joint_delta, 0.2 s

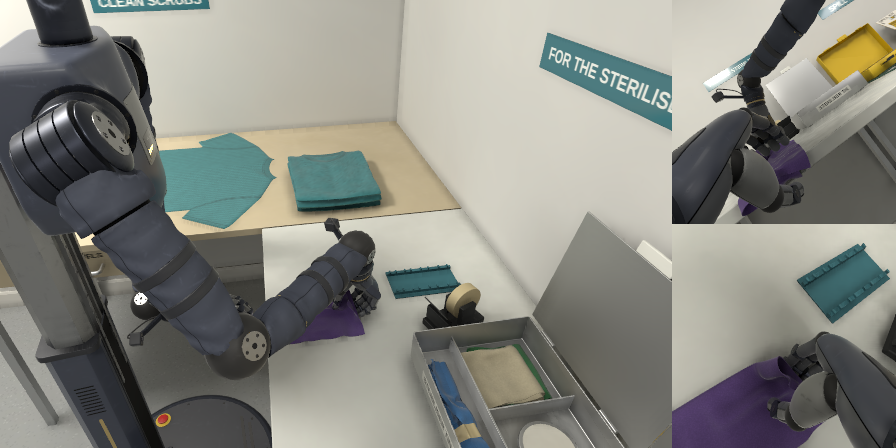R joints 26 21 -46 85 41 -73 26, 459 -71 879, -47 12 -88, 85 33 -41, 26, tips 15 26 124, 21 67 125, 4 67 126, -13 68 121, -28 70 110. L joints -3 17 -92 81 -104 -68 118, 216 -81 867, 69 -37 -62, -55 29 -78, 49, tips 15 -16 124, 21 -80 125, 4 -80 125, -12 -80 122, -28 -82 109. Torso joints 880. Base. Camera 236 -794 1611, 23 80 -56, 96 -28 -1

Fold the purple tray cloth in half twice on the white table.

R500500500500500500500501t500500500i500500500m500500500l500500500 L495466503444482464524499t500502500i500501500m500501500r500500500l500500500 B500500500
